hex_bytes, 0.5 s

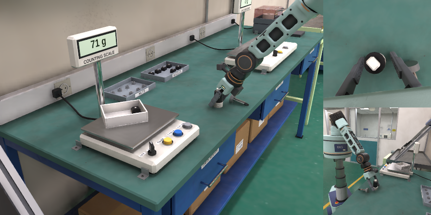R 201 513 1123, -37 85 37, 71 0 70, 60. Camera 528, -1 43 90, 100 2 0

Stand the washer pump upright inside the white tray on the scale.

80480180580080080099A
